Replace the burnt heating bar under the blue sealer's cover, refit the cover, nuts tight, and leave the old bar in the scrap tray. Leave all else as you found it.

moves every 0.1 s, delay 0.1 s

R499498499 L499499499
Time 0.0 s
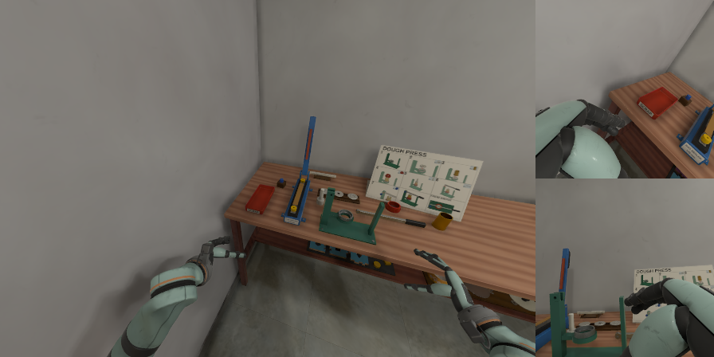C534 R598618316448547572557457570081t513490603i518589604m503590605e606611195 L475613332577543546560472425081t513510603i518411604m503411605e415628246 E507529

B502499496
B508498487
B516495475
L501500503 B524492463
B531490451
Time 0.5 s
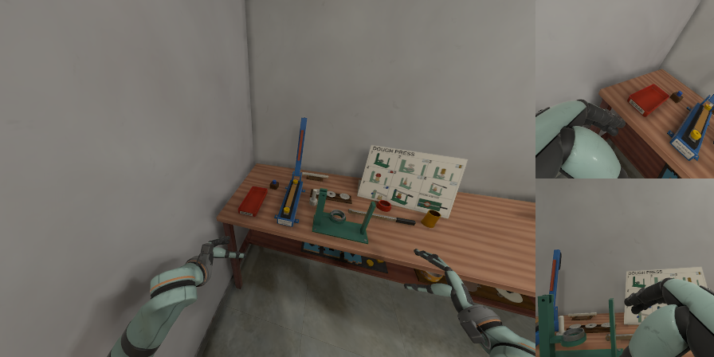C533 R598617316448547572557457569081t513490603i518589604m503590605e606611197 L475612332577543546560472425081t513510603i518411604m503411605e415628245 E507529

B537488442
B541486435
B544484429
B546484426
B546484426
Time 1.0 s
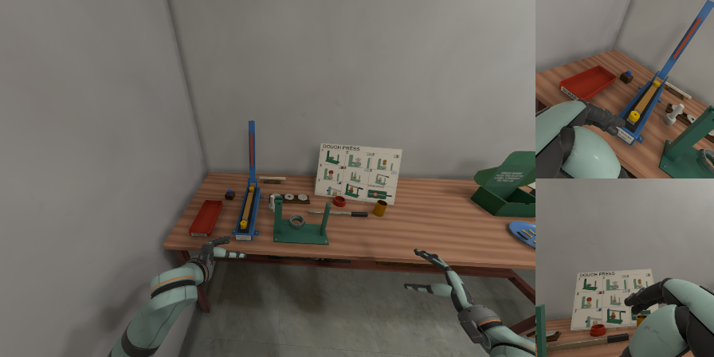C534 R598617316448547572557457570081t513490603i518589604m503590605e606611196 L475613332577543546560472425081t513510603i518411604m503411605e414628241 E507529

B545484427
B543484431
B540486437
B534488445
B528490455
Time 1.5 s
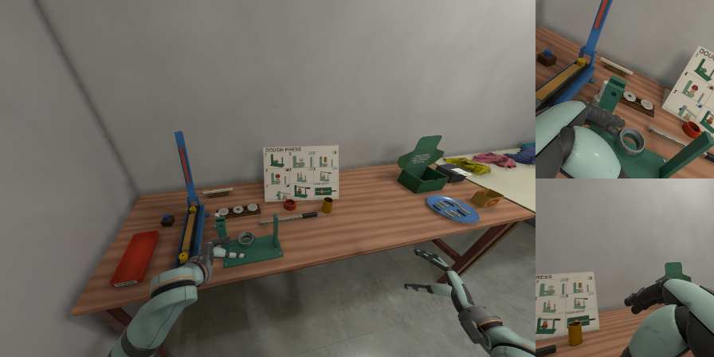C534 R598618315448547571557457570081t513490603i518589604m503590605e605611195 L475613331577544546560472425081t513510603i518411604m503411605e413628241 E507529

B521493466
B514496478
B506499491
hold
hold
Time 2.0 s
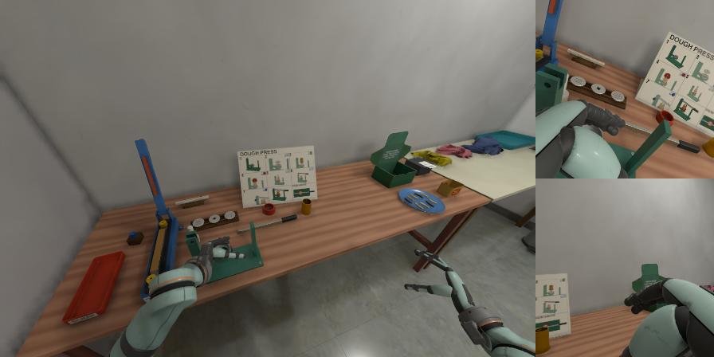C534 R598618315448547571557457570081t513490603i518589604m503590605e605610194 L475613331577544546560472425081t513510603i518411604m503411605e414628245 E507529

hold
hold
hold
hold
hold
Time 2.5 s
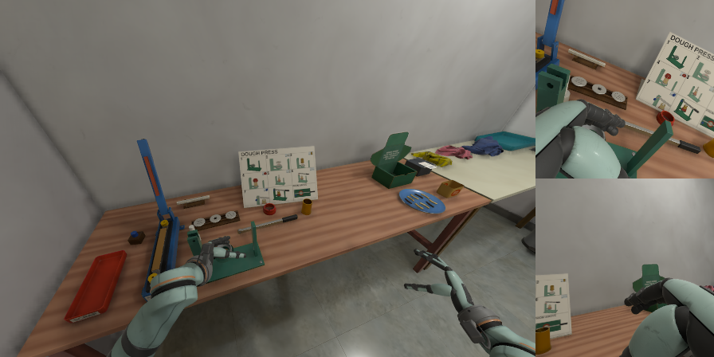C534 R598618316448547571557457570081t513490603i518589604m503590605e605611195 L475613332577544546560472425081t513510603i518411604m503411605e415628246 E507529

R499498499
hold
Lt500498501i500502501m500502500
L499497500t500493501i500507501m500508500
L499496500t500489501i500511501m500512500
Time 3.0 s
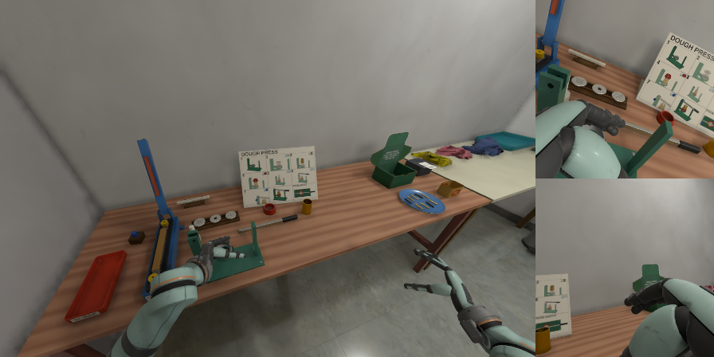C534 R598618316448547572557457570081t513490603i518589604m503590605e606611195 L475613332577543546560472425081t513509604i518412605m503411605e415628246 E507529

Lt500488500i500512500m500512500
R499498499 L499498499t500488500i500511500m500512500
Lt500488500i500511500m500512500
Lt500487500i500512500m500512500
Lt500495500i500502500m500501500
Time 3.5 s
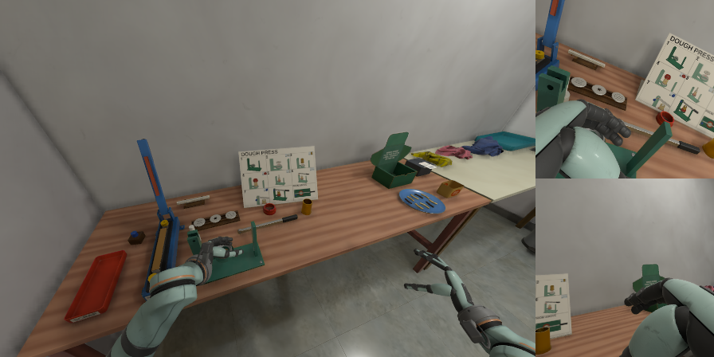C534 R598617316448547572557457570081t513490603i518589604m503590605e606611195 L475612332577543546560472425049t513492605i518430606m503430605e415628246 E507529

Lt501482497i500510499m500504499
L499498499t500499500i500503500m500504500
Lt500493499i500507499m500505499
L499498499t501481494i499516496m500511498
Lt500502500i500499500m500501500
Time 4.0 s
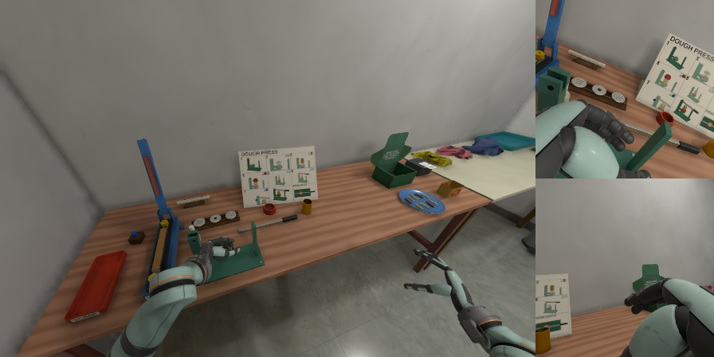C534 R598617316448547572557457570081t513490603i518589604m503590605e606611195 L475612332577543546560472425030t513481604i518439605m503437605e415628246 E507529

hold
Lt499513503
hold
L497501498500501502500
L493505497499503505500e498500495
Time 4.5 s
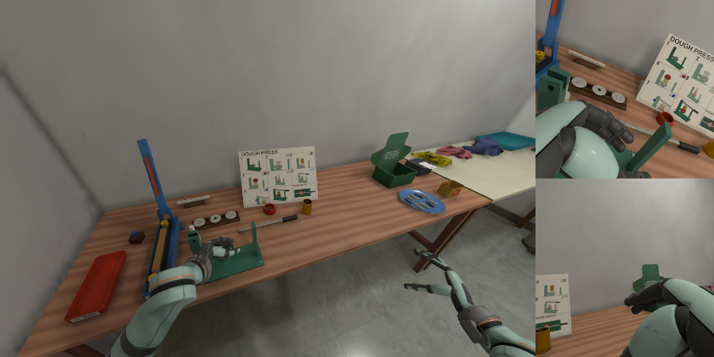C534 R598618316448547572557457570081t513490603i518589604m503590605e606611195 L474612331577544546560473425033t513484604i518437605m503438605e414627246 E507529

L488510495497506508500e499501491
L484516492496508512500e497500488
L480520490496511515500e496500484
L475522486496514517500e495499481
L470524481495518519500e494498477
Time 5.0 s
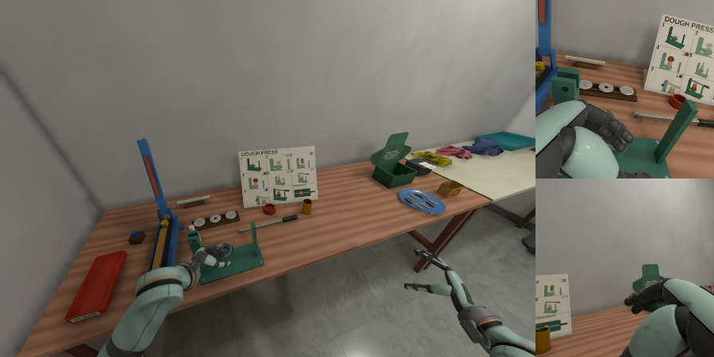C534 R598617316448547572557457570081t513490603i518589604m503590605e606611195 L466621327572562531553480418034t512484604i518437605m503438605e413628241 E507529

L467525477495521520500e493497475
L464524473497524520500e493496472
L461523469498527520500e493494470
L459520465499530519500e493492469
L457516462501532518500e493490468
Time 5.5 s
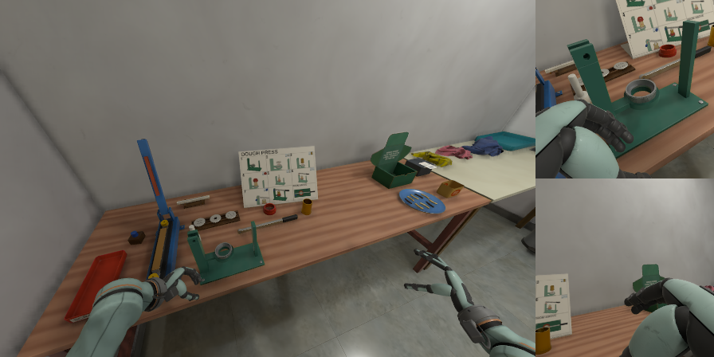C534 R598617316448547572557457570081t513490603i518589604m503590605e606611195 L446636312550587500517490402034t512484604i518437605m503437605e409626226 E507529

L457512460503533517500e492489468
L457507460505534516500e493487468
L458502461508534514500e494485469
L460498462510533513500e494483469
L463495464511532513500e494482471
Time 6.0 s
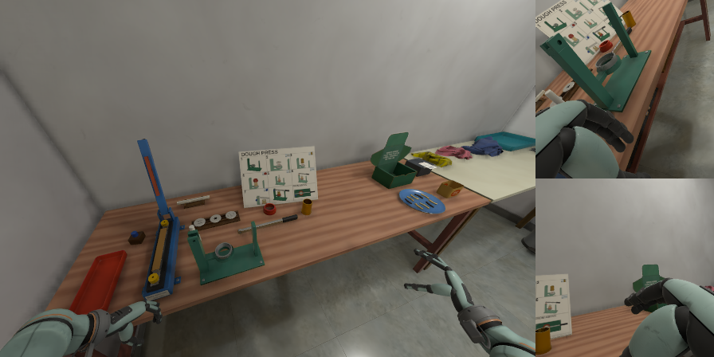C534 R598617316448547572557457570081t513490603i518589604m503590605e606611196 L419641288514599491452498412034t512484604i518437605m503437605e405617204 E507529

L466491467512530512500e495482474
L469488471513528511500e497483476
L473487475513525511500e497483479
L478487479512522510500
L482487483511519508500
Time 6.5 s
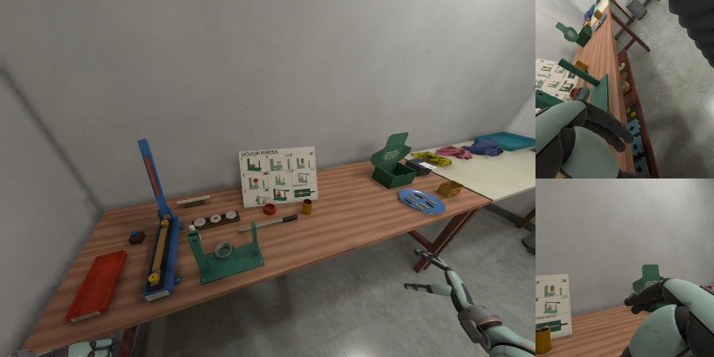C534 R598617316448547572557457570081t513490603i518589604m503590605e606611196 L403635275495599512418503443034t512484604i518437605m503437605e404609193 E507529

L485488487510516507500
L489490491508512506500
L494493494505507504500e498491493
L497496497502503501500e497494496
L499498499500501500500
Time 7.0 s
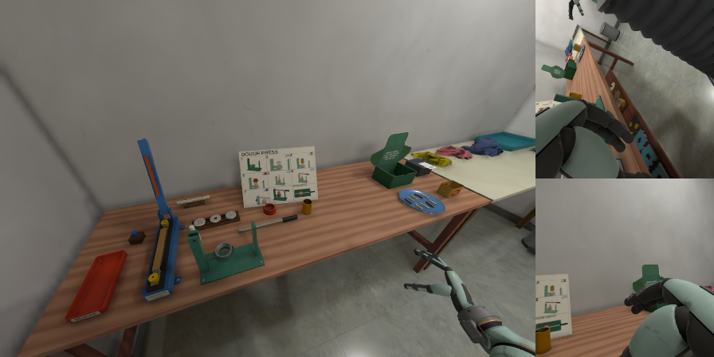C534 R598617316448547572557457570081t513490603i518589604m503590605e606611196 L397630270490595528407501464034t512484604i518437605m503437605e404604186 E507529

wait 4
L500499501
hold
hold
hold
B506501496
B519504488
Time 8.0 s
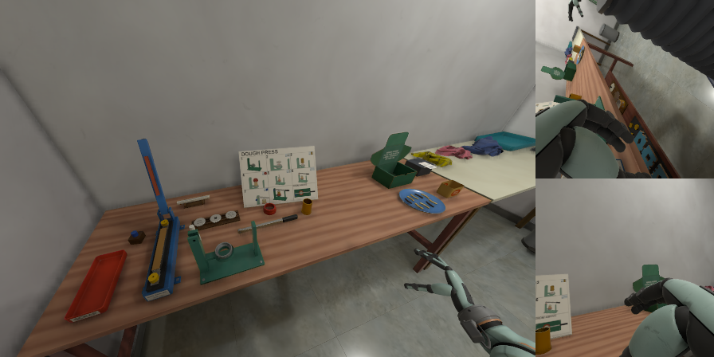C534 R598617316448547572557457570081t513490603i518589604m503590605e606611196 L397630270490595528407501464034t512484604i518437605m503437605e403603188 E507529

L500500504 B534507478
B545510471
B552511467
B554511465
B550510467
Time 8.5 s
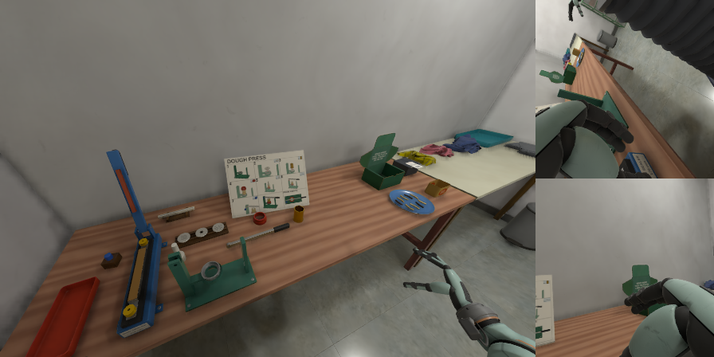C533 R598617317448547571557457570081t513490603i518589604m503590605e606611197 L397630271490595528407501464034t512484604i518437605m503437605e403603188 E507529

B541508473
B528506482
L502497494 B513503492
hold
hold
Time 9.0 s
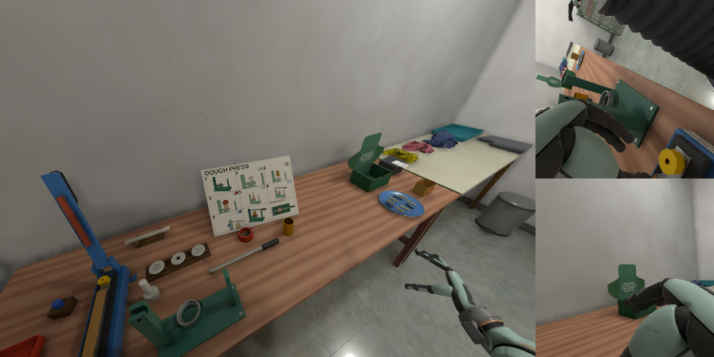C534 R598617314448547571557457570081t513490603i518589604m503590605e606610192 L397630268490596528407500464034t512484604i518437605m503437605e404603183 E507529

hold
hold
hold
hold
hold
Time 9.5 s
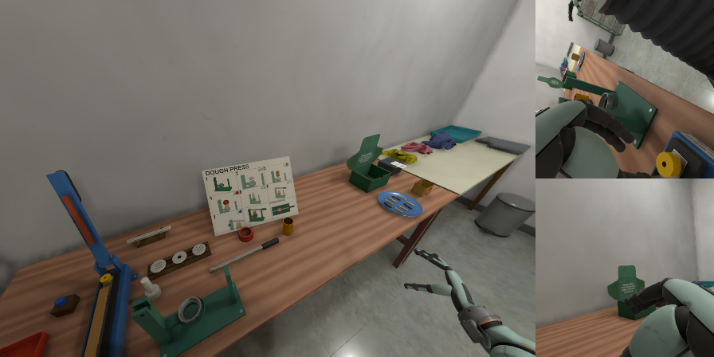C534 R598617316448547572557457570081t513490603i518589604m503590605e606611196 L397630270490595528407501464034t512484604i518437605m503437605e404603186 E507529

hold
hold
E512503
E537510
E570519
